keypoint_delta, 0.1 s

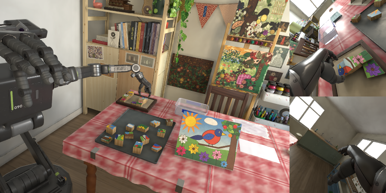R -159 152 320, 56 77 -31, 70 -63 -32, 96, tips 15 -12 123, 21 106 124, 4 106 125, -13 107 122, -28 104 102. L 76 631 1431, -1 100 0, -96 -1 29, 39, tips 15 -10 124, 15 -84 125, 6 -44 74, -9 -40 65, -21 -39 59. Base. Camera 702, 5 41 91, 99 -12 0

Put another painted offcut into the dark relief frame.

R500500500499500500499499500t500500500i500500500m500500500r500500500l500500500 L500485470508500505491500495t500496500i500503500m500500500r500500501l500500500 B500500500
